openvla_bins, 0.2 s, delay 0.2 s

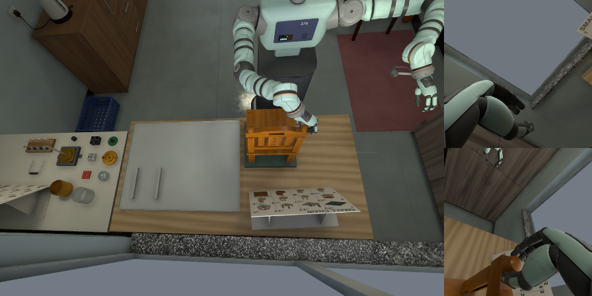R 321 -79 873, 16 34 93, 84 44 -31, 26, tips 12 18 105, 18 56 106, 3 56 105. L 775 -161 879, 34 67 66, -9 -67 73, 23, tips 13 -22 105, 17 -57 105, 4 -57 105. Base. Camera 2007, -12 -37 -92

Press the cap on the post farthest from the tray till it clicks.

128 128 128 128 128 128 109 128 128 128 128 128 128 129 129 128 128 128 128 128 128 128 72 128 128 128 128 128 128 128 128 128 128 128 128
